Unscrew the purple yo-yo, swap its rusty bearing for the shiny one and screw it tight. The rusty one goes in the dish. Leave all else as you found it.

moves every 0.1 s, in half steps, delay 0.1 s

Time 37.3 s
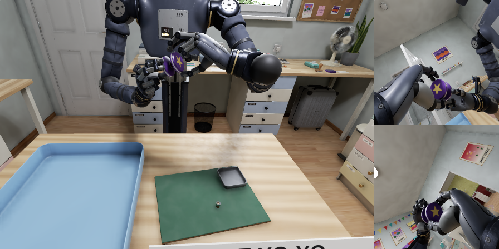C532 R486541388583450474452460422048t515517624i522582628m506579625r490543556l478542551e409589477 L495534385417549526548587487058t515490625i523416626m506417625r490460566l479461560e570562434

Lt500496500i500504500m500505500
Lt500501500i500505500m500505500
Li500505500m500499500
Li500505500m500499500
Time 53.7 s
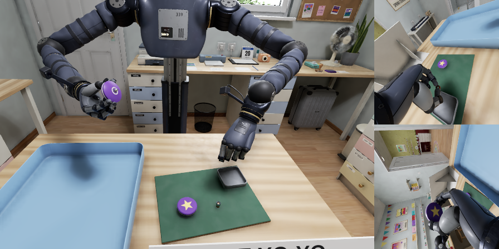C532 R452551366583450474508556418048t515517624i522582628m506579625r490543556l478542551e363547460 L534603363491600503554502584001t518467607i519445609m507455563r490458556l478458551e601538442

L523556503e496512500
L502534501499500497500
L498514499
hold
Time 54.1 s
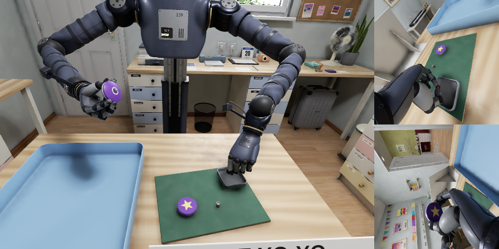C532 R452551366583450474508556418048t515517624i522582628m506579625r490543556l478542551e363547460 L541615363500600500554500584001t518467607i519445609m507455563r490458556l478458551e601541443

hold
hold
hold
L501514503500498500500
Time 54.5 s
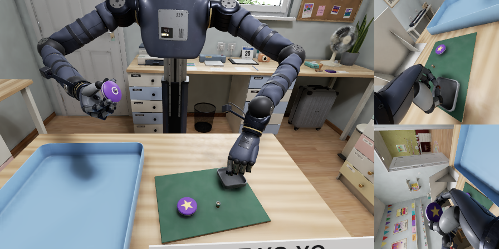C532 R452551366583450474508556418048t515517624i522582628m506579625r490543556l478542551e363547460 L540616363500600500554500584001t518467607i519445609m507455563r490458556l478458551e601541443

L500528504
L501528503
L500522500
L499520502
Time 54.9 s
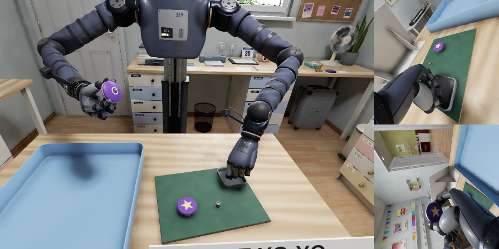C532 R452551366583450474508556418048t515517624i522582628m506579625r490543556l478542551e363547460 L540621364500600500553500585001t518467607i519445609m507455563r490458556l478458551e599544443

L502518501
L501516498
L500516500
hold
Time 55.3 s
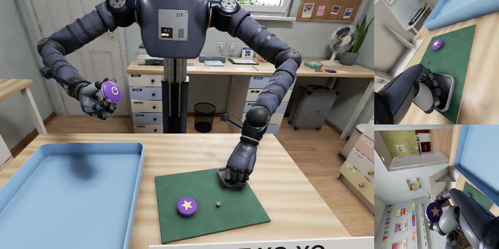C532 R452551366583450474508556418048t515517624i522582628m506579625r490543556l478542551e363547460 L541625364500600500553500585001t518467607i519445609m507455563r490458556l478458551e598545443

hold
Lt499498499i501506496r500499500
L500502500t500499500i501502499
Lt500501500i500499500r500501500
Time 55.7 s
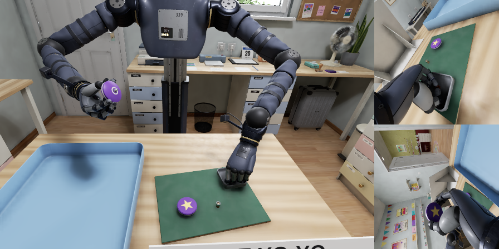C532 R452551366583450474508556418048t515517624i522582628m506579625r490543556l478542551e363547460 L541625364500600500553500585001t518466607i519445609m507455563r490458556l478458551e598546443

Lt500503500i500498500r500501500
Lt500504501i499496500
Lt500505501i499495500
Lt499506501i498489500m500501505r500500503l501502502
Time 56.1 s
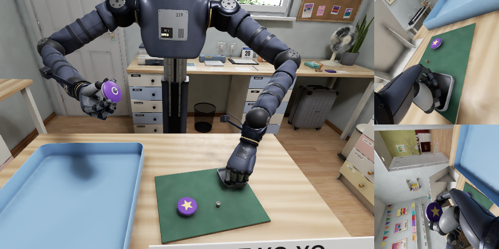C532 R452551366583450474508556418048t515517624i522582628m506579625r490543556l478542551e363547460 L541626364500600500553500585006t518470607i518442608m507455563r490458556l478458551e598546443

Lt500503499i499489499m500500506r500501504l500501503
Lt500501499i499491499m500500506r500501508l500501504
Lt500500499i500496499m500500506r500501506l500501503
L500496500t500499500i500501500m500501505r500500505l501502506
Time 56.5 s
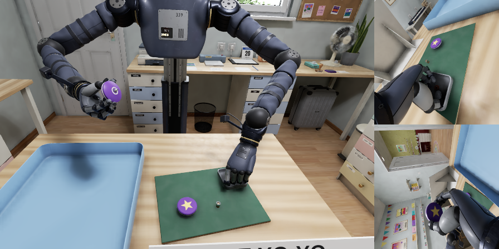C532 R452551366583450474508556418048t515517624i522582628m506579625r490543556l478542551e363547460 L541626364500600500553500585014t518473606i517432607m507456569r490460562l478459555e598546443

L500480500t499497499i500503500l501501504
L499460497t500494498i501506498m500500499r500500499l501500501
L495446491500498500500t501490497i502509497m500500497r500500497l501500497
L487444478500496500500t500503501i500499501m500500501r500500501l500500501
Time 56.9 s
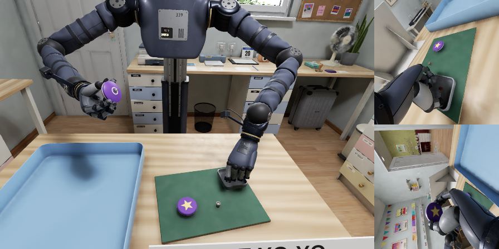C532 R452551366583450474508556418048t515517624i522582628m506579625r490543556l478542551e363547460 L540620363500600500553500585008t517469605i518436606m507457573r490460565l479461558e599544443

L470466447500490500500t500505502i499497502
L454490417500486500500r500500502l500500502
L448502410500486500500l500500501e419508433
L454502417500486500500
